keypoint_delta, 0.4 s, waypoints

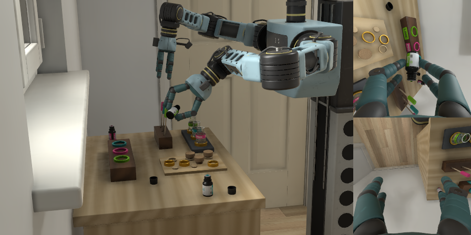R -59 320 1817, -17 99 -1, 7 0 -100, 112, tips 19 -66 131, 19 66 131, -19 66 131, -19 -66 131. L -20 371 1440, -75 64 -17, -66 -75 8, 21, tips 19 19 130, 19 -19 131, -19 -29 131, -19 29 131. Base. Camera 522, -1 26 96, 100 3 0

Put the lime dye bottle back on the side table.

R500500500500500500500500500 L481503441523513460495490492t500494498i500510496m500500500r500500500 B500500500
